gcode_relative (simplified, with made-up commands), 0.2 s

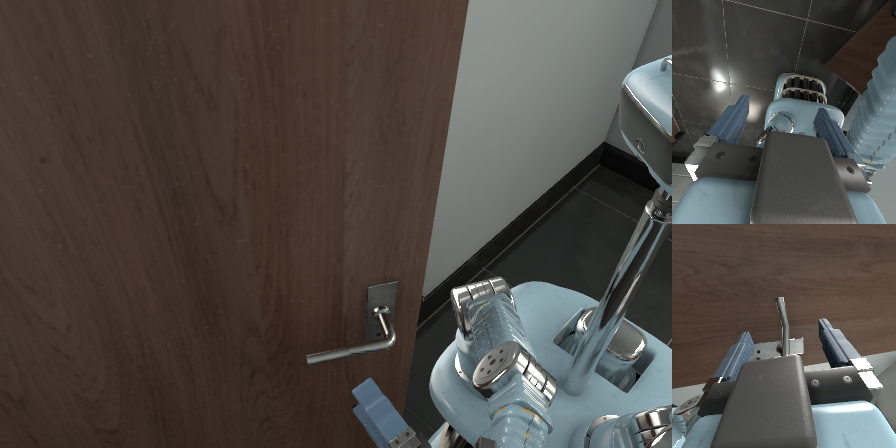R 529 -109 1006, -14 -97 21, 22 17 96, 94. L 424 204 941, 0 0 -100, 0 -100 0, 94. Camera 843 150 1749, -49 -49 -72, -71 70 0

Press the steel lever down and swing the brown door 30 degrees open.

T1 G91 G1 X-0.3 Y-1.4 Z-0.2
T2 G91 G1 X0.1 Y-0.2 Z0.0
